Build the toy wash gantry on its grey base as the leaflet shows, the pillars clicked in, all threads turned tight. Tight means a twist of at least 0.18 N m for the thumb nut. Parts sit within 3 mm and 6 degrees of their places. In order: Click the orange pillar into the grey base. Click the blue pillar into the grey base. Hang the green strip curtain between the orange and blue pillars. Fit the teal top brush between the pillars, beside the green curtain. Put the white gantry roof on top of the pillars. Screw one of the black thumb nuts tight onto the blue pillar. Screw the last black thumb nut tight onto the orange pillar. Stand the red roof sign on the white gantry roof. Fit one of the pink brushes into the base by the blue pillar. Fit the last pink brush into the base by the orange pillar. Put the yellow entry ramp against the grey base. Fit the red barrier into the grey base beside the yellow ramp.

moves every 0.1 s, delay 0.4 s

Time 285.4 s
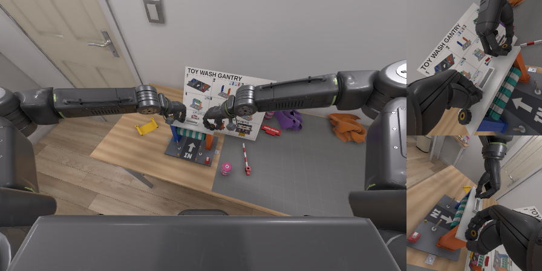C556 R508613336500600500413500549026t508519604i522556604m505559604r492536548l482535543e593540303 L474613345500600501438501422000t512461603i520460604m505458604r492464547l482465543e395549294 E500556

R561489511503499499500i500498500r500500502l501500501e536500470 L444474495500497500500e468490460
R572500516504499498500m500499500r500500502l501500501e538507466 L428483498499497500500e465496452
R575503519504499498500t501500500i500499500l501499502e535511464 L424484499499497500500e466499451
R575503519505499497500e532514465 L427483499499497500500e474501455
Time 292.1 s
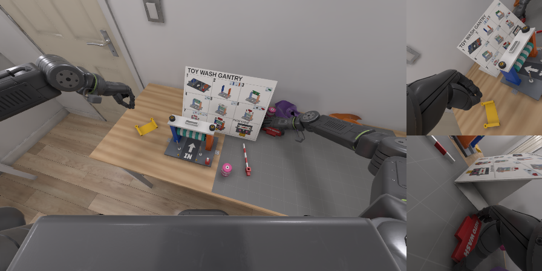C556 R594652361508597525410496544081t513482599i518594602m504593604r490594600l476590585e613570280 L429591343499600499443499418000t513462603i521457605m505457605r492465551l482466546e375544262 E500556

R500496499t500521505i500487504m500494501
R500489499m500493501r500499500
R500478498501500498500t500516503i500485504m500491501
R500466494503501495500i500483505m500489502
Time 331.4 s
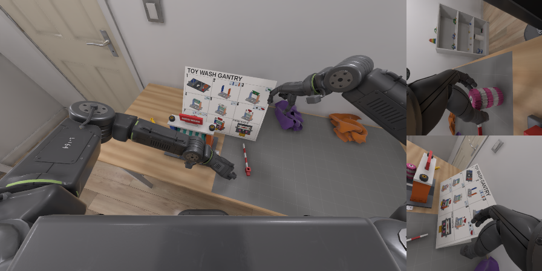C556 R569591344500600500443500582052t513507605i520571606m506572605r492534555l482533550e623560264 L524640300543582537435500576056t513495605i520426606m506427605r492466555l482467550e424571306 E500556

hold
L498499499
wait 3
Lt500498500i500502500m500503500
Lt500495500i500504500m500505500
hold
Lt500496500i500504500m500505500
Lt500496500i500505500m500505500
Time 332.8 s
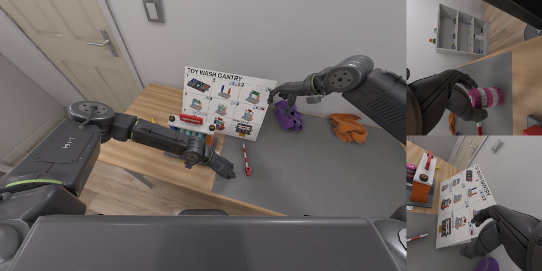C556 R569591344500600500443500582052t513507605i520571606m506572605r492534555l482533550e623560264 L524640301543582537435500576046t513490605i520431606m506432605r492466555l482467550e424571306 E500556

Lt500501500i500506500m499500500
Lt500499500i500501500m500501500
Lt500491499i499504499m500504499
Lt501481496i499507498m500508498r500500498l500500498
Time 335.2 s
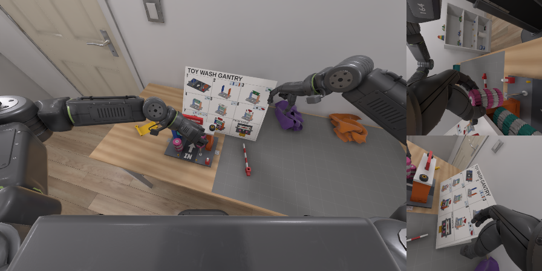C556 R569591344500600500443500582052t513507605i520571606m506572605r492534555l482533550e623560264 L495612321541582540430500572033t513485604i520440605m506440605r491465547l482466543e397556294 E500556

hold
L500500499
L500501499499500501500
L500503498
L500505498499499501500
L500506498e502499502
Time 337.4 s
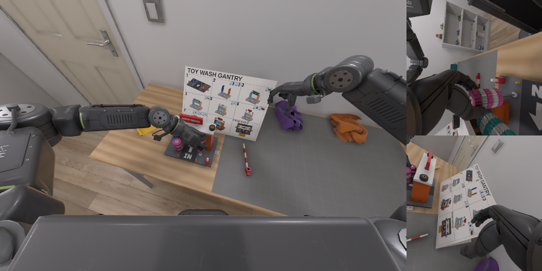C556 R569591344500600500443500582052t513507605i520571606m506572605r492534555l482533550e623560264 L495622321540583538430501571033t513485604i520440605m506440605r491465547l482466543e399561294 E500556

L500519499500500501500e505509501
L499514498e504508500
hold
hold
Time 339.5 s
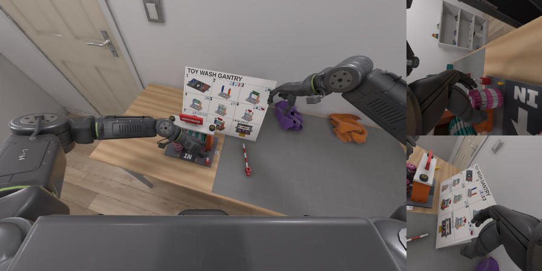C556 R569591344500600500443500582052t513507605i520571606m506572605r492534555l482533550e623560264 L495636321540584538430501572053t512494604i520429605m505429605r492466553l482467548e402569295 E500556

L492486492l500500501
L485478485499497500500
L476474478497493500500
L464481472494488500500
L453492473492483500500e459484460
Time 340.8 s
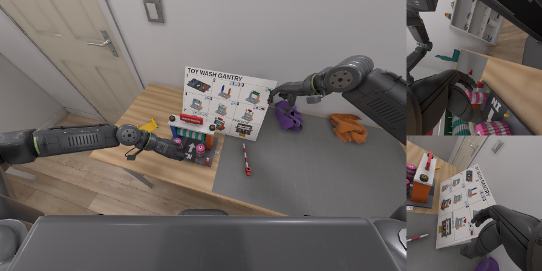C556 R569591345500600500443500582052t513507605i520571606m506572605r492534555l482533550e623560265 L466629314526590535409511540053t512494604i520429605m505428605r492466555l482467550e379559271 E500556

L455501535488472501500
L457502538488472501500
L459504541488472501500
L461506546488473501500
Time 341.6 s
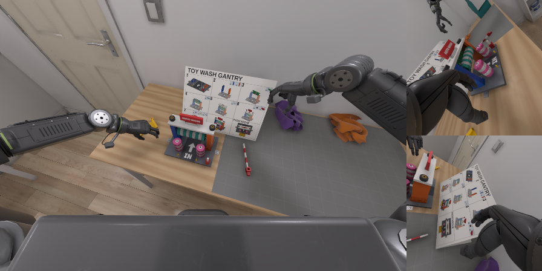C556 R569591345500600500443500582052t513507605i520571606m506572605r492534555l482533550e623560265 L436630335508598517404512475053t512494604i520429605m505428605r492466555l482467550e377556267 E500556

L487520531496491501500
L495520516
L500515504500498501500
hold
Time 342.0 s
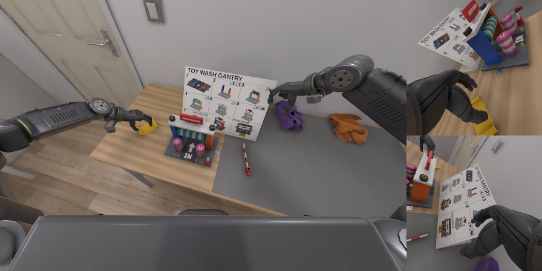C556 R569591345500600500443500582052t513507605i520571606m506572605r492534555l482533550e624560264 L424634353505600505415507448053t512494604i520429605m505428605r492466555l482467550e383559277 E500556

hold
hold
hold
hold
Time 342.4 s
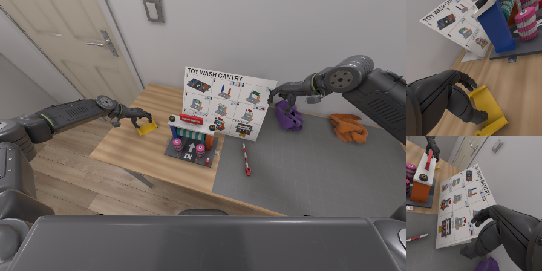C556 R569591344500600500443500582052t513507605i520571606m506572605r492534555l482533550e624560264 L420641361504600502420504440053t512494604i520429605m505428605r492466555l482467550e389563284 E500556

hold
L501499499
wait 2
Lt500501500i500498500
Lt500510500i500487498m500493499r500501504l500501501
Lt499523496i499474493m499480497r499492525l501501512
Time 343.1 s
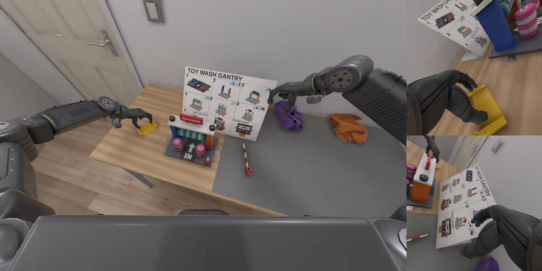C556 R569591344500600500443500582052t513507605i520571606m506572605r492534555l482533550e623560264 L421641361504600502420504440053t512494604i520429605m505428605r492466555l482467550e389563284 E500556

Lt500532488i498469488m499472492r497463541l497483534
Lt499528486i498473486m498468487r497430530l493448533
Lr499431509l490429508
Lt501507493l494443487
Lm500496497r501482491l498472482
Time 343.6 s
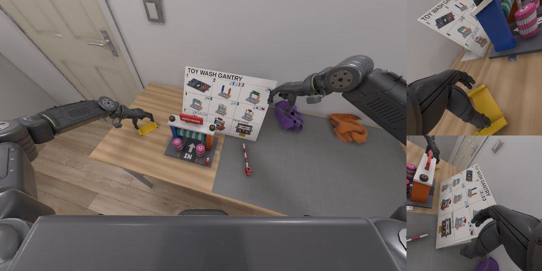C556 R569591344500600500443500582052t513507605i520571606m506572605r492534555l482533550e623560264 L421641361504600502420504440081t512508603i519411602m505416604r490465570l483469557e389563284 E500556

Lt500501498l501491491
L500501499t500496503i500506504m500506504r500503503l502500501
L500504500t500496504m500506504r500504504
L500509500i500505504m500505504r500504504l501504504
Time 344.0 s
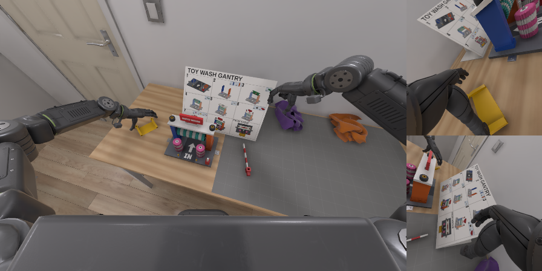C556 R569591344500600500443500582052t513507605i520571606m506572605r492534555l482533550e623560264 L421641361504600502420504440081t512530590i518390590m503390592r489393590l473400575e389563284 E500556

L500515500i500499500m499500500r500502502
L500520499t500498501i500501500m500501500
L501522500t500501499i500501501m500501501
L501520499t500500499m500501501
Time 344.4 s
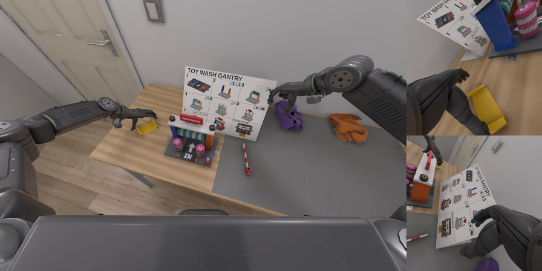C556 R569591344500600500443500582052t513507605i520571606m506572605r492534555l482533550e623560264 L421642361504600502420504440081t512528593i518395593m504394595r490393591l475397573e389564284 E500556

L501516499t500494503i500504502m500502501
L500509499t500499500i500501500m500501500
Lt500494504i500503502m500502501
L500501499t500490505i500504502m500503501
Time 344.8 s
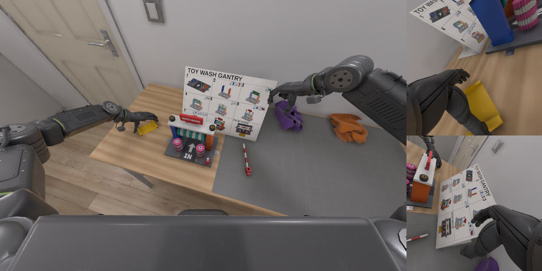C556 R569591344500600500443500582052t513507605i520571606m506572605r492534555l482533550e623560264 L421649361504600502420504441081t512526593i518396594m503395595r490395593l475399574e391568285 E500556

Lt501487507i500507504m500504502
hold
Lt500510495i500495498m500496499l501501502
Lt500513493i500494497m500495498
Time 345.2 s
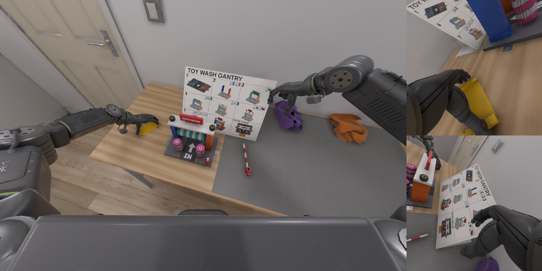C556 R569591344500600500443500582052t513507605i520571606m506572605r492534555l482533550e623560264 L421652361504600502420504440081t512523596i518398596m503397596r490395593l475399574e393571286 E500556

Lt500514492i500494496l500501501
L500497499t500504497i500498498m500499499l500499499
L500493499t500499500i500501500
L499488499t499497502i500501501
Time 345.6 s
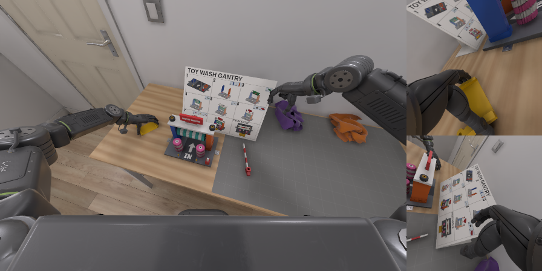C556 R569591344500600500443500582052t513507605i520571606m506572605r492534555l482533550e623560264 L421652361504600502420504440081t513519598i518399596m503398597r490395593l476399575e393571286 E500556

L499485499t500498501e496488500
L500483498
L500483498
L500485498
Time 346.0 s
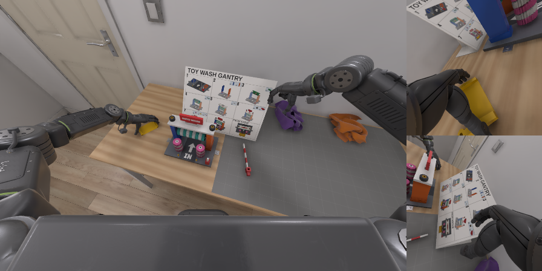C556 R569591344500600500443500582052t513507605i520571606m506572605r492534555l482533550e623560264 L421651361504600502420504440081t513526594i518396594m503395596r490395593l476399575e392570285 E500556

L500488499
hold
hold
L500498499
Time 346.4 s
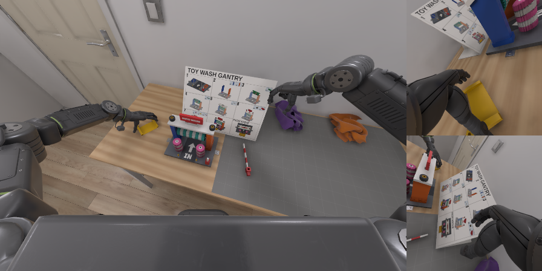C556 R569591344500600500443500582052t513507605i520571606m506572605r492534555l482533550e623560264 L421645361503600502420504440081t513526594i518396595m503395596r490395593l475399574e390566285 E500556

hold
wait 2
L500502500
L501505500500500501500
L502510501
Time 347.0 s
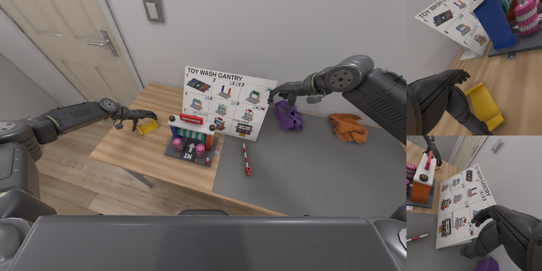C556 R569591344500600500443500582052t513507605i520571606m506572605r492534555l482533550e623560264 L421643361504600502420504440081t513526594i518396595m503395596r490395593l475399574e390565284 E500556

L503513501
L503516501
L502517500
L501514500
L500510499
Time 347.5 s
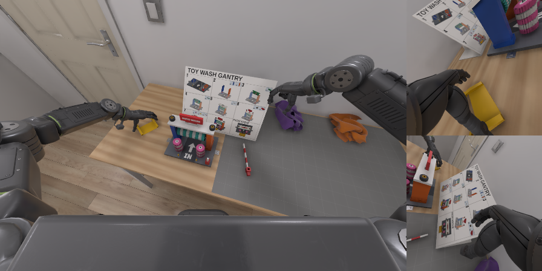C556 R569591344500600500443500582052t513507605i520571606m506572605r492534555l482533550e623560264 L421645362503600502420504440081t513526594i518396595m503395596r490395593l475399574e390566285 E500556

L500505499
hold
hold
hold
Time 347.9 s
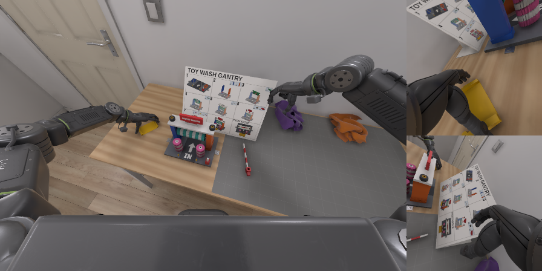C556 R569591344500600500443500582052t513507605i520571606m506572605r492534555l482533550e623560264 L422651362503600502420503440081t513526594i518396595m503395596r490395593l475399574e393570286 E500556

Lt500497503i500506504m500504504r500506504l501505504
hold
Lm500505504r500506504l501504504
Lt500498501i500505503m500506503r500505503l500504504
Lt500498501i500504503m500506503r500505503
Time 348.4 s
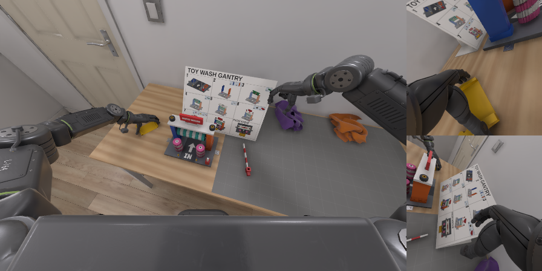C556 R569591344500600500443500582052t513507605i520571606m506572605r492534555l482533550e623560264 L422652362503600502420503440081t513525595i518397595m503396596r490396594l476400575e394571287 E500556

Lt500497501i500504503m500506503r500505503l500505504
Lt500496502i500505503m500505503r500505503l500504503
Li500506503m500505503r500505503l500506504
Lt500501499i500501500m500505502r499500500l500506504
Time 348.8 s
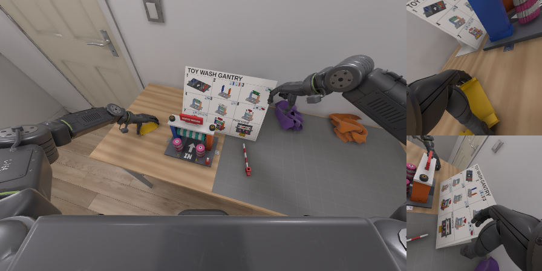C556 R569591344500600500443500582052t513507605i520571606m506572605r492534555l482533550e623560264 L422652362503600502420503440081t513522597i518403599m503402601r490403598l476405580e394571287 E500556

Lt499496502i500505502m500501500r500502500
Lt499488505i500508503m500502500r500503501
Lt499479507i500512504m500504500r500503501
L500496499t500479506i500513504m500506501
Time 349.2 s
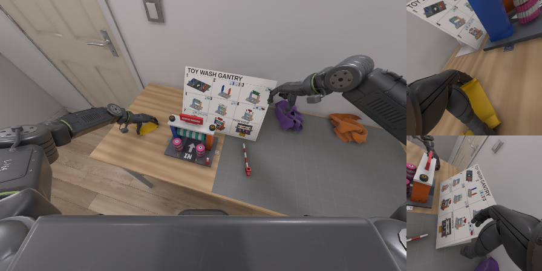C556 R569591344500600500443500582052t513507605i520571606m506572605r492534555l482533550e623560264 L422652362503600502420504440081t514520598i518406602m503407604r490407601l476412585e393571287 E500556

L500488499t500481505r500504501
L501480492501502500500
L503474478501504500500t498483504r500505502e480477486
L506475459500508500500i499514504e473475475
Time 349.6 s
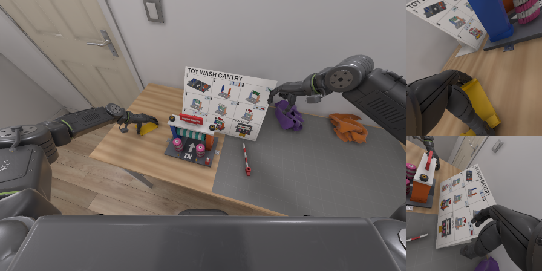C556 R569591344500600500443500582052t513507605i520571606m506572605r492534555l482533550e623560264 L422652362503600502420503440081t513518600i518406602m503407603r489406600l476414587e393570287 E500556

L509481442500513500500e471478469
L514488433499517500500t496484503i500515504m501507501r501506502e473485464
L522493430499521499500e479489469
L530495433499523499500e485492475
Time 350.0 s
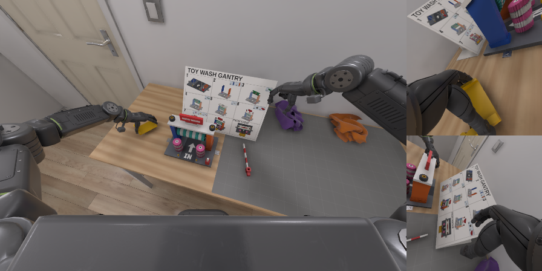C556 R569591344500600500443500582052t513507605i520571606m506572605r492534555l482533550e623560264 L422646358502600503418504443081t515516601i518406602m503406603r489406600l476414587e390566284 E500556

L537497437499524499500e491495484
L542498440499525500500t495486503m500508501r500508502e496497493
L546499443499526500500
L550499446499526500500
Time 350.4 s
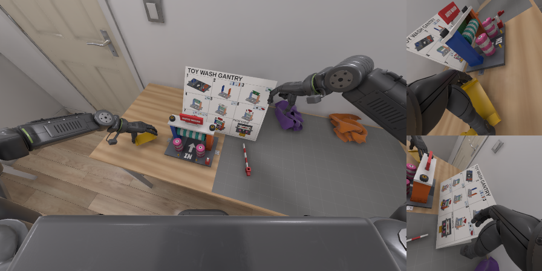C556 R569591345500600500443500582052t513507605i520571606m506572605r492534555l482533550e624560265 L428642337503600502408503460081t514516601i518405601m503406603r490406600l476414587e380560273 E500556

L553499449499525500500r501506502
L558500455499524500500
L563499465500522499500e526505540
L564500482500519499500
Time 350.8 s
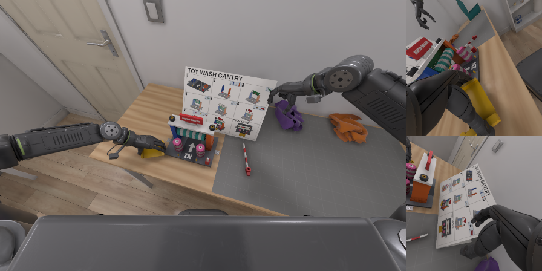C556 R569591345500600500443500582052t513507605i520571606m506572605r492534555l482533550e623560265 L442641317503600501401503488081t513516600i518406601m503406603r489406600l476414587e378558268 E500556

L559501502500515499500
L545507513500510500500
L526513511
L511515505t497487503m501508501r500507502
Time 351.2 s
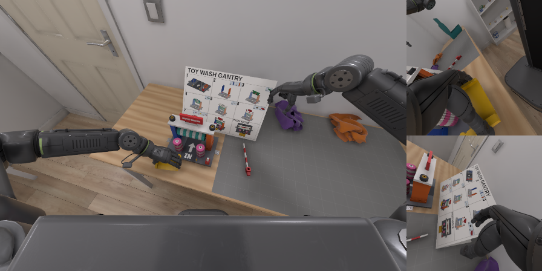C556 R569591345500600500443500582052t513507605i520571606m506572605r492534555l482533550e623560265 L462641304503600500401503516081t513517600i518406601m503406603r490406600l476414587e382559276 E500556

L502510500500501499500
hold
hold
hold
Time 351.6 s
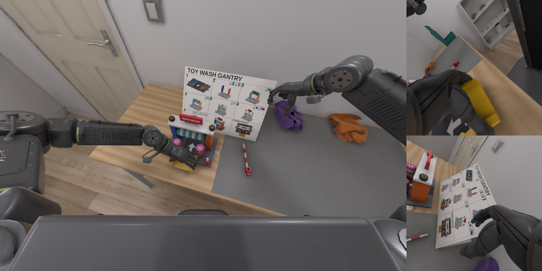C556 R569591344500600500443500582052t513507605i520571606m506572605r492534555l482533550e623560264 L476645307503600500404503527081t513517600i518406601m503406603r490406600l476414587e395564290 E500556

hold
hold
hold
L499500499
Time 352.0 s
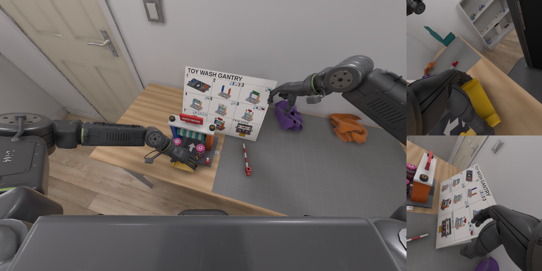C556 R569591344500600500443500582052t513507605i520571606m506572605r492534555l482533550e623560264 L477646307503600499404503527081t513517600i518406602m504406603r490406600l476414587e396565291 E500556

hold
Lt498488503i499516505r500507502
hold
L499499499
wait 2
L500500499
L501502499500501501500
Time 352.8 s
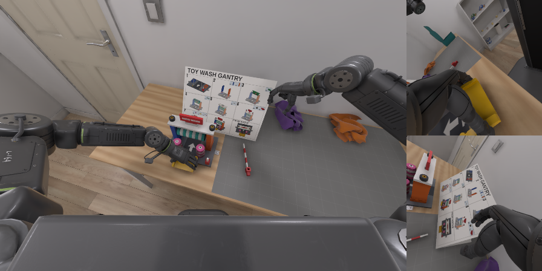C556 R569591344500600500443500582052t513507605i520571606m506572605r492534555l482533550e623560264 L477646307503600499404503527081t513517600i518406602m504407603r489407600l476414587e395565291 E500556

L501504499500501502500
L500505499
L500506499
L500506499
L500507499
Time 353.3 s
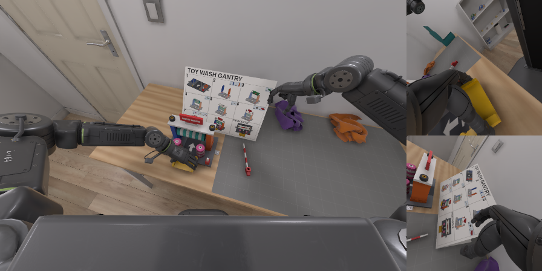C556 R569591344500600500443500582052t513507605i520571606m506572605r492534555l482533550e623560264 L477647307503600499404503528081t513517600i518406602m504407603r489407600l476414587e396565291 E500556

L499507499
L499507499e503502502
L500506499
L500506499t497488503m500508502r501508502
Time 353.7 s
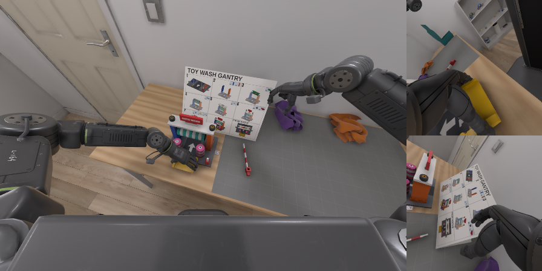C556 R569591344500600500443500582052t513507605i520571606m506572605r492534555l482533550e623560264 L477649307502600499404502528081t513517600i518406602m504407603r489407600l476414587e397566292 E500556

L499505499
hold
hold
Ri500499500m500498500 L499501499t499490503i500513504m500507501r500506502
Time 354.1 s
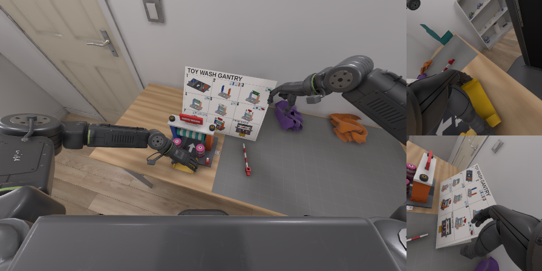C556 R569591344500600500443500582052t513507605i520571606m506572605r492534555l482533550e623560264 L477651307502600499404502528081t513517600i518406602m504407603r489407600l476414587e398567292 E500556

Rt500504500i500496500m500495500 Lt499496501i500505502m500503500r500502501
Lt500500499i500499500m500499500r500499500
Ri500496500m500495500 Lt500501499i500499499m500499499r500499499l500499499
Rt500504500i500496500 Lt499502499i500499499m500498499r500499499l500498499
Rt500501500i500499500m500499500 Lt499502499i500499499m500498499r500498498l500497498
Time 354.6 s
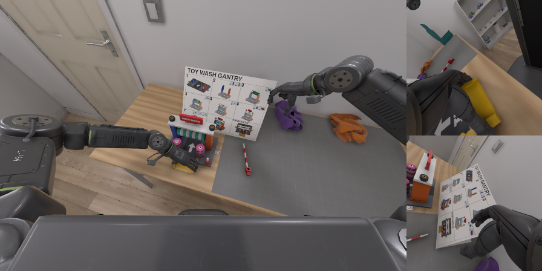C556 R569591345500600500443500582052t513507605i520571606m506571605r492534555l482533550e623560265 L477652307502600499404502528081t513517600i518406602m503407603r489407600l476414587e398568292 E500556

Rt500507499i500496499m500497499r500500499 Lt499504498i500496496m500495497r500495497l500495497
Rt500502500i500499500m500499500r499500500 Lt499507495i500489492m500493495r500492495l501492494
Rt500507499i500496499m500496499r500500499 Lt499505496i500491492l500492494
Rt500499500i500501500m500501500r500500501 Lt500501498i500497497
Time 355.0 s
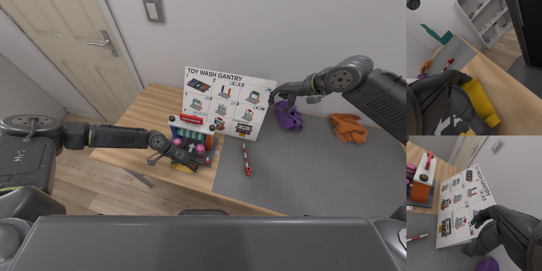C556 R569591345500600500443500582041t513512605i520566606m505565605r492534555l482533550e623560264 L477652307502600499404502528081t514520599i518404601m503405602r489405599l476412586e398568292 E500556

Li500502501l499496496
Rm500502501 Lt500498501l499497497
hold
hold
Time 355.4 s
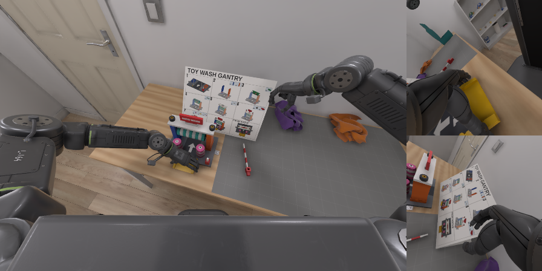C556 R569591344500600500443500582035t513515604i520564605m505563605r491534555l482533550e623560264 L477652307502600499404502528081t512525595i518396595m503399598r489398595l477405581e398568292 E500556

L500499499
R498503495500499500500 L500493499
R496508490501497499500 L499484499
R492516482502495499500 L491472499500497500500
R490522475504492498500 L481462499500492500500
R487527469505488497500 L465459498499486500500e463470469
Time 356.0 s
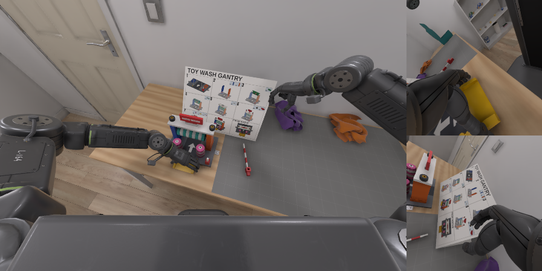C556 R569591344500600500443500582038t513514604i520565605m505565605r492534556l482533550e623560264 L477652307502600499404502528081t512523596i518398596m503397597r489397594l476403579e398568292 E500556

R486530465507484496500 L452460497499480500500
R486531465507482496500 L444462498500475500500
R487530466508481496500 L443462502500472501500
R488528468508481496500 L447462507499470501500
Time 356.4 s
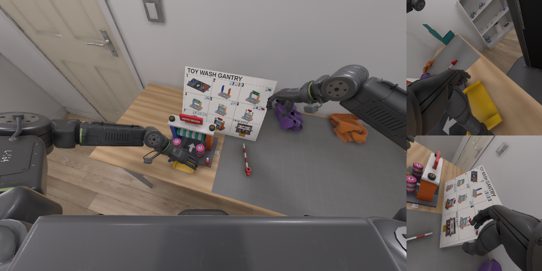C556 R567596340501600502439499579038t513514604i520565605m505565605r492534556l482533550e625559260 L474645307501600499403502525081t512523596i518398596m503397597r489397594l476403579e394563289 E500556

R488527469508481496500 L452461514499469501500
R489527471508481495500 L458461520499469501500
R489527471508480495500 L462460526500468501500
R489527470508480495500 L468459532500469501500
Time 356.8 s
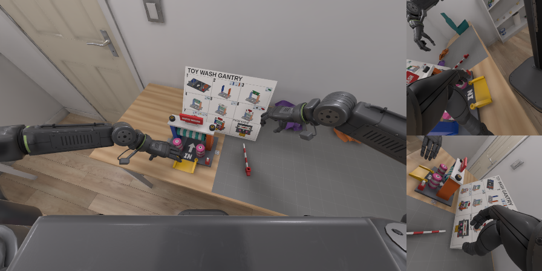C556 R563606329505599511424496565038t513514604i520565605m505565605r492534556l482533550e627558253 L457631307502600500400502498081t512523595i518398596m503397597r489397594l476403579e379554272 E500556

R489526469508480496500 L472458538500469501500
R488526467508481496500 L478458544500470501500
R488526466507481496500 L482458549500471501500
R487528463507482496500 L487461550500475501500e507485524
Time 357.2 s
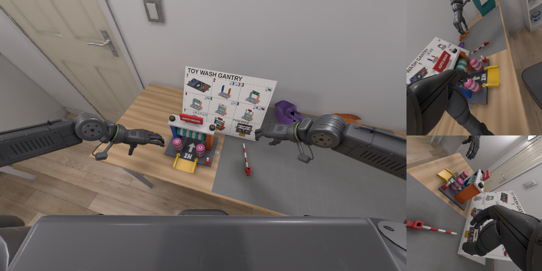C556 R560616320506597523411495545038t513514604i520565605m505565605r492534556l482533550e628556249 L442618313501600499407501462081t512523595i518398596m503397597r489397594l476403579e372550254 E500556

R487530462507482496500 L490464549501480501500
R488533469506485497500 L493471540501486501500
R491536480505488497500 L495478530501491501500
R494533493503493498500 L497486518
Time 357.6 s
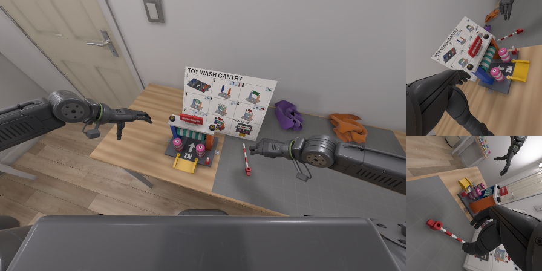C556 R555626308504594534402497520038t513514604i520565605m505565605r492534556l482533550e629556246 L433602330500600499429499429081t512523595i518398596m503397597r489397594l476403579e373547256 E500556

R497527501 L499493508501498500500
R499517504
hold
hold
